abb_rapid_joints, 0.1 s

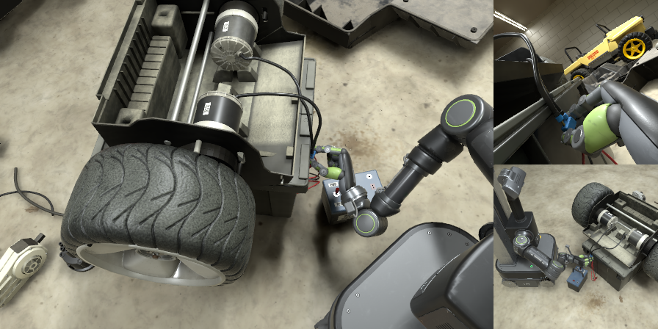R joints 76 37 50 114 -29 106 22, 492 -81 252, 93 36 -10, 38 -89 24, 13, tips 15 30 113, 26 60 112, 9 58 115, -12 48 55, -26 46 51. Torso joints 123. Camera 172 295 1119, 42 -23 -88, -63 -77 -10
MoveAbsJ [75.5,37.3,50.5,113.5,-28.8,106.1,21.9], vmax, fine, tool0;
g_MoveTo 13.0;
Set_thumb [15.4,29.9,113.2];
Set_index [26.0,60.1,112.2];
Set_middle [8.7,58.1,114.5];
Set_ring [-11.9,48.2,54.8];
Set_little [-25.7,45.8,51.0];
Set_torso [123.0];

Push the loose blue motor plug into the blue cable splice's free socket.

MoveAbsJ [75.5,37.3,50.5,113.6,-28.9,106.2,21.9], vmax, fine, tool0;
g_MoveTo 0.1;
Set_thumb [20.4,62.6,98.3];
Set_index [23.4,46.1,107.2];
Set_middle [5.6,42.9,106.6];
Set_ring [-11.9,48.3,54.5];
Set_little [-25.5,45.9,51.2];
